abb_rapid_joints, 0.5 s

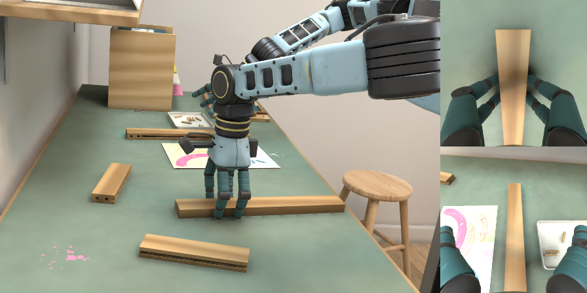R joints 75 94 -101 123 -140 30 -40, 485 -367 74, 70 10 -71, 13 -99 0, 112, tips 19 -93 114, 19 93 114, -19 92 115, -19 -93 114. L joints 85 22 -105 85 -93 73 -18, 488 67 16, -1 0 -100, 14 -99 0, 39, tips 19 26 130, 19 -29 131, -19 -28 131, -19 27 131. Torso joints 673. Base. Camera 645 887 396, -16 -94 -31, -99 13 10
T_ROB_R: MoveAbsJ [74.9,94.0,-101.3,123.3,-140.0,30.0,-40.5], vmax, fine, tool0;
T_ROB_R: g_MoveTo 111.7;
T_ROB_R: Set_thumb [19.0,-92.9,114.0];
T_ROB_R: Set_index [18.6,92.7,114.2];
T_ROB_R: Set_middle [-18.6,92.1,114.6];
T_ROB_R: Set_ring [-18.6,-93.3,114.2];
T_ROB_L: MoveAbsJ [84.5,22.3,-104.8,84.6,-93.4,72.8,-18.5], vmax, fine, tool0;
T_ROB_L: g_MoveTo 38.8;
T_ROB_L: Set_thumb [18.7,26.5,130.1];
T_ROB_L: Set_index [18.6,-28.6,130.8];
T_ROB_L: Set_middle [-18.6,-28.2,131.1];
T_ROB_L: Set_ring [-18.6,27.0,130.5];
Set_torso [673.0];
Set_base [0.0,0.0,0.0];

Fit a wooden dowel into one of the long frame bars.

T_ROB_R: Set_thumb [19.0,-93.3,113.6];
T_ROB_R: Set_index [18.6,93.3,113.2];
T_ROB_R: Set_middle [-18.6,93.0,113.8];
T_ROB_R: Set_ring [-18.6,-93.3,113.6];
T_ROB_L: g_MoveTo 54.0;
T_ROB_L: Set_thumb [18.7,35.2,131.0];
T_ROB_L: Set_index [18.6,-35.6,130.8];
T_ROB_L: Set_middle [-18.6,-36.2,131.1];
T_ROB_L: Set_ring [-18.6,35.9,130.5];
Set_base [0.0,-0.1,0.0];
